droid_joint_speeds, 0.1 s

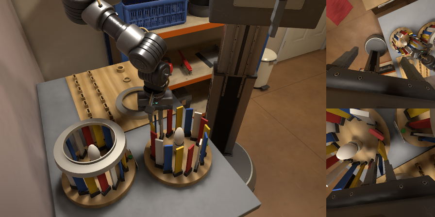R joints 80 50 -112 119 -67 -20 -37, 387 -328 163, 0 0 -100, 22 -98 0, 20. L joints 148 -6 -130 99 -34 50 -160, 457 -1 546, 0 0 -100, 0 -100 0, 110. Torso joints 934. Base. Camera 954 -221 759, -72 -10 -68, -14 99 0

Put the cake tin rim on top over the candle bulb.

[0.21, 0.07, 0.05, 0.25, -0.21, 0.13, 0.21, 0.82, 0.00, 0.00, 0.00, 0.01, 0.00, -0.01, 0.00, 0.00, 0.001, 0.000, 0.000, 0.00]
